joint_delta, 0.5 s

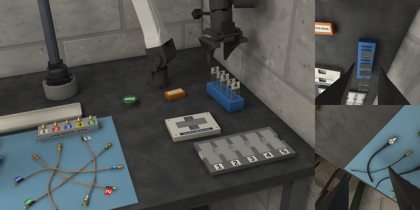R joints 7 -11 117 51 91 -45, 347 -301 114, 37 2 -93, -73 63 -28, 75. L joints -45 -18 121 71 87 -44, 176 445 114, 12 4 -99, -1 100 4, 46. Camera 1048 56 520, -84 20 -50, 26 96 -6

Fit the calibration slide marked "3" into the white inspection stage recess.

L477483518496490538501
